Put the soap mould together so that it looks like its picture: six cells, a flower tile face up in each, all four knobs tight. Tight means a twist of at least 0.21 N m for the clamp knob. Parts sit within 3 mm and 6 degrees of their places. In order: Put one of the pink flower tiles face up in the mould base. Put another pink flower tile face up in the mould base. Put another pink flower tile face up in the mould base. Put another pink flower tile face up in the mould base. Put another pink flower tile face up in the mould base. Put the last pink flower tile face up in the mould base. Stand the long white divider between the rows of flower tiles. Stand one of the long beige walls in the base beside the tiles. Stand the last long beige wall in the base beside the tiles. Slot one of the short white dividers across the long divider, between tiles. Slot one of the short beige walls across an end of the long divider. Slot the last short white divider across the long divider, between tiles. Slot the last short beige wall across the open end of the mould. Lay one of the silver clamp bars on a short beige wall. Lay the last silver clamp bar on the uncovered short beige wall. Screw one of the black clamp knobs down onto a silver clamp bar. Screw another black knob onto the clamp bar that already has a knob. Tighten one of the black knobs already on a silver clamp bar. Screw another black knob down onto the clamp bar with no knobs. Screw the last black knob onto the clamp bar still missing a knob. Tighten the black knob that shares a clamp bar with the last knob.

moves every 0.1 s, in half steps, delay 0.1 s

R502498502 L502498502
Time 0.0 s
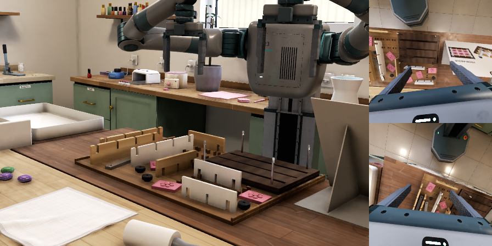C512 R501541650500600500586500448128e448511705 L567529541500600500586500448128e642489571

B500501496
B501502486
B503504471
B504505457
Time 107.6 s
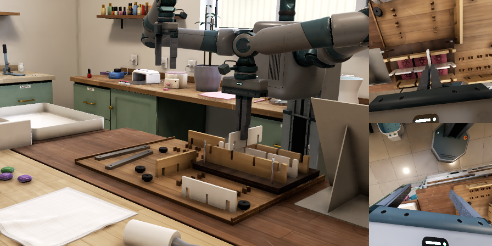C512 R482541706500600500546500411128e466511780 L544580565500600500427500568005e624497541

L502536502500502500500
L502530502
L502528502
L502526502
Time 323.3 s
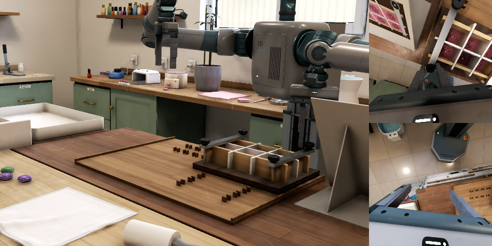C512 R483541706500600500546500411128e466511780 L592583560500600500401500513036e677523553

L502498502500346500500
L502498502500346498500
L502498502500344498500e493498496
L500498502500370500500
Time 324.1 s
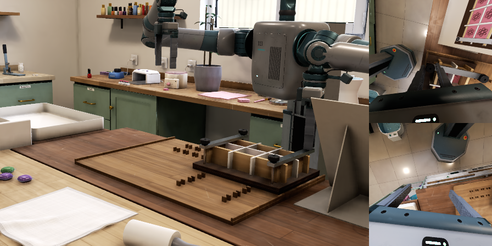C512 R483541706500600500546500411128e466511780 L592583560500600500463500407036e676524553

hold
L502498502500500500464
hold
hold
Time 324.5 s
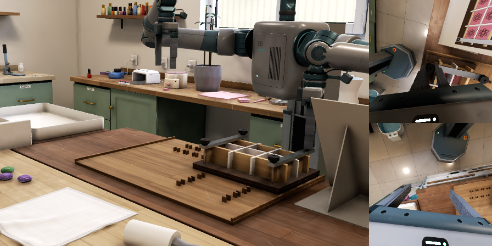C512 R482541706500600500546500411128e466511780 L592583560500600500463500407028e676524553

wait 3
L501498504500508500500
L501498504500548500500
L501498504500594500500
L501498504500630500500
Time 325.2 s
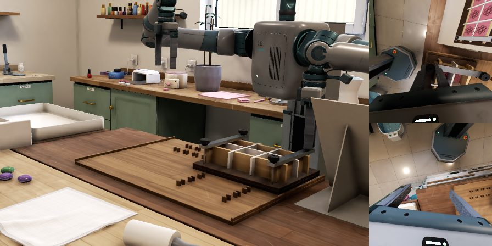C512 R483541706500600500546500411128e466511780 L592583560500600500453500412028e676523553

L501498504500646500500e494502499
L501498504500652502500
L501498504500654502500
L501498504500654502500
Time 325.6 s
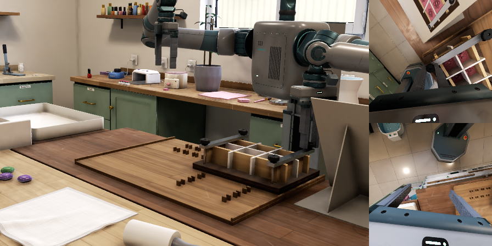C512 R482541706500600500546500411128e466511780 L592583560500600500402500481028e676523553

L501498504500654502500
L501498504500654502500e500500500
L501498504500654502500
L501498504500654502500
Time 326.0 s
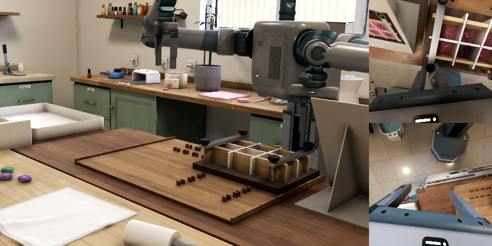C512 R483541706500600500546500411128e466511780 L592583560500600500420500560028e676523553

L501498504500654502500e496502501
L501498504502654500500
L501498504502654500500
L501498504502654500500
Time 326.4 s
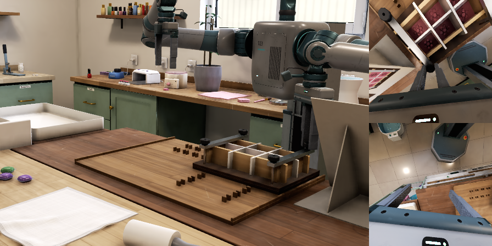C512 R483541706500600500546500411128e466511780 L592583560500600500482500598028e676523553

L501498504502656500500e498502500
L501498504502656500500
L501498504502654500500
L501498504500654500500
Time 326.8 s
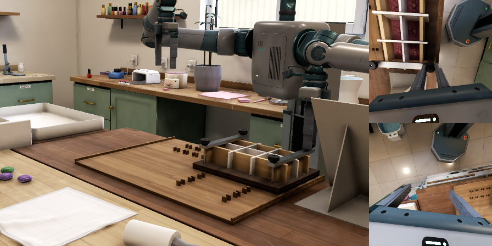C512 R483541706500600500546500411128e466511780 L592583560500600500569500572028e676523553

L501498504500654500500e496500499
L501498504500654500500
L501498504500654500500
L502498502500654498500
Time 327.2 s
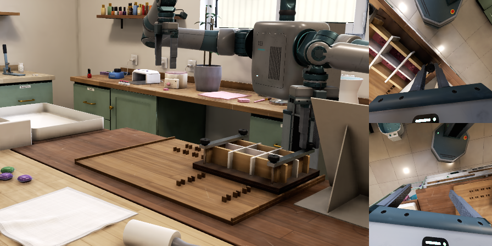C512 R483541706500600500546500411128e466511780 L592583560499600500600501497028e677523553

L502498502500654500500e494502499
L502498502500654500500
L502498502500656500500
L502498502498656500500
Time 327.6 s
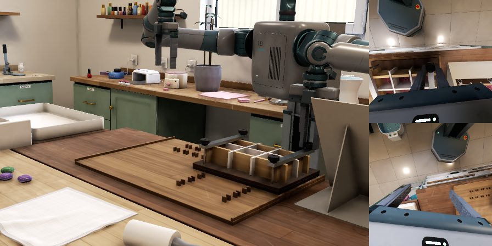C512 R483541706500600500546500411128e466511780 L592583560499600500564501423028e677524553

L502498502498648500500
L501498504498608500500
hold
hold
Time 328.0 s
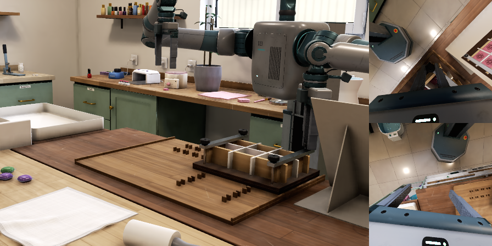C512 R482541706500600500546500411128e466511780 L592583560500600501506501400028e677523553

L502498502498508500500
hold
hold
hold
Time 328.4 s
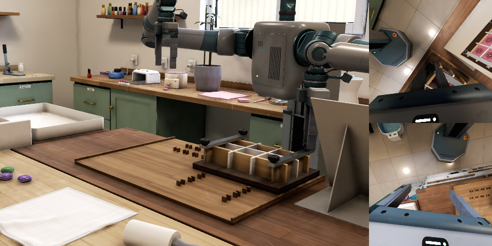C512 R483541706500600500546500411128e466511780 L592583560500600501500501400028e677523553

L502498502498500500515
L502498502498500500508
hold
hold
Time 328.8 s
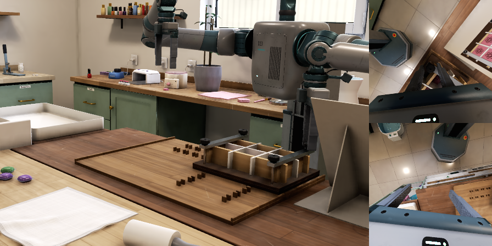C512 R483541706500600500546500411128e466511780 L592583560500600500500500400036e677523553

hold
hold
L500498502500474500500e492504498
L500498502500430500500
L500498502500386500500
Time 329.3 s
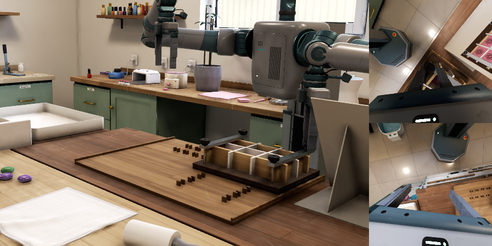C512 R483541706500600500546500411128e466511780 L592583560500600500506500400036e677523553

L502498502500360500500
L502498502500350500500e498498498
L502498502500346500500
L502496502500346500500
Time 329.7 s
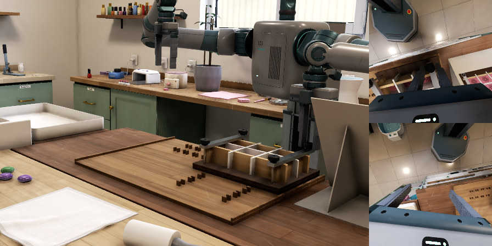C512 R483541706500600500546500411128e466511780 L592583560500600500578500438036e676523553

L502496502500346500500e496500499
L502496502500346500500
L501498504500346500500
L501498504500344500500
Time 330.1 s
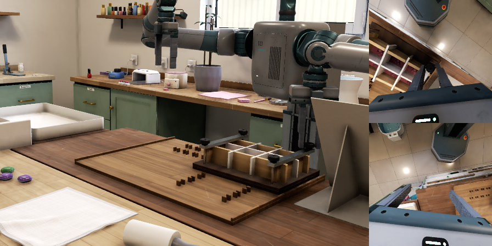C512 R483541706500600500546500411128e466511780 L592583560500600500599500517036e676523553

L500498502500344500500e494504499
L500498502500346500500
L502498502500346500500
L502498502500346502500
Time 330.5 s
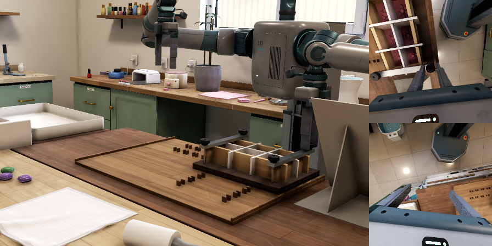C512 R482541706500600500546500411128e466511780 L592583560500600500553500585036e676524553

L502498502500346500500
L502498502500346500500
L502498502500346500500e492498498
L500498502498346500500
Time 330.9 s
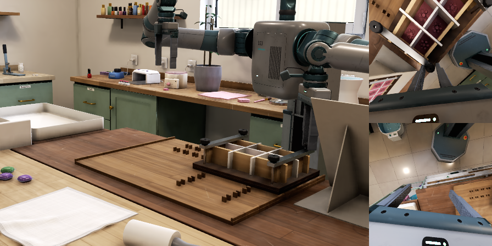C512 R483541706500600500546500411128e466511780 L592583560500600501472499596036e676523553

L502498502498344500500
L502496502500344500500
L502498502500344500500e498502500
L502498502500346500500
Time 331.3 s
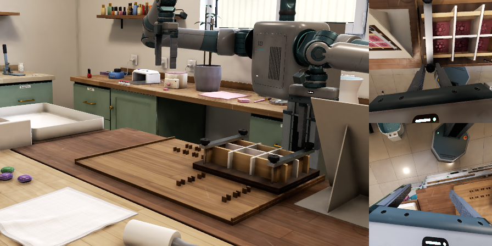C512 R482541706500600500546500411128e466511780 L592583560500600500409500542036e677523553

L500498502500346500500
L500498502500346500500
L502498502500346500500e494500499
L502498502500346500500
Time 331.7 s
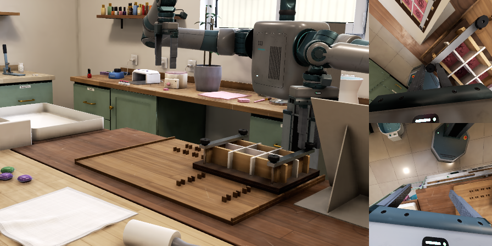C512 R482541706500600500546500411128e466511780 L592583560500600500408500460036e677523553

L502498502500346500500
L502498502500370500500
L502498502500416500500
hold
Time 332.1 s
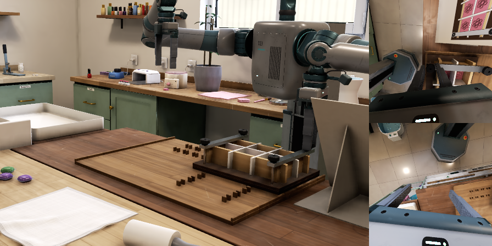C512 R483541706500600500546500411128e466511780 L592583560500600500454500411036e677524553

L502498502500486500500
hold
hold
hold
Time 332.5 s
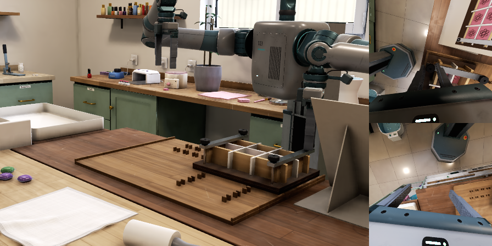C512 R483541706500600500546500411128e466511780 L592583560500600500464500407036e677523553

L502498502500500500464
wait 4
L501496504
L501496504500508500500
L501496504500548500500
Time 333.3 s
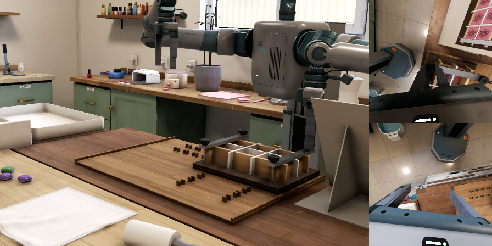C512 R482541706500600500546500411128e466511780 L592583560500600500464500407029e677523553

L501496504500592500500e490500498
L501496504500630500500
L501496504500646500500
L501496504500654500500
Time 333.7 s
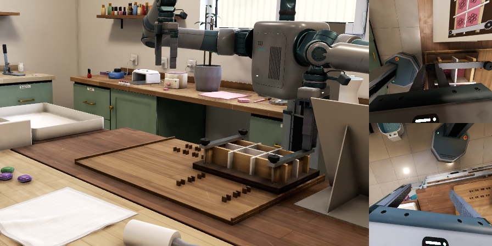C512 R483541706500600500546500411128e466511780 L592583560500600500432500426029e677524553

L501496504498654500500e497498497
L501496504498656500500
L501496504500656500500
L501496504500656500500e498498498
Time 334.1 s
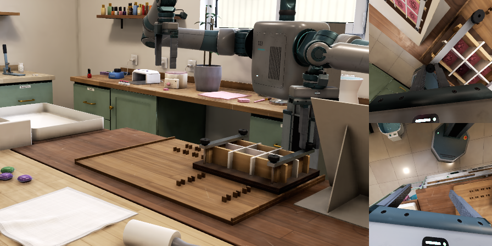C512 R483541706500600500546500411128e466511780 L592583560500600500401500511029e676523553

L501496504500654500500
L501496504500654500500
L501496504500654500500e494502499
L501496504500656500500
